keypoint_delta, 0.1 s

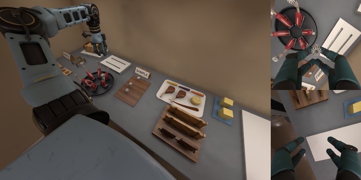R 441 310 -21, 0 100 0, 76 0 65, 59, tips 19 -38 131, 19 38 131, -19 37 131, -19 -37 131. L -228 333 587, 1 100 0, 14 0 99, 9, tips 19 13 131, 19 -12 131, -19 -8 130, -19 4 131. Base. Head 41 52. Camera 529, 0 79 62, 100 0 0

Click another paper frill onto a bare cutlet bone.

R500500500497500497503500502t500500500i500500500m500501500r500499500 L473499507489501490510501509t500495498i500508497m500508496r500492496 B500500500 E500500
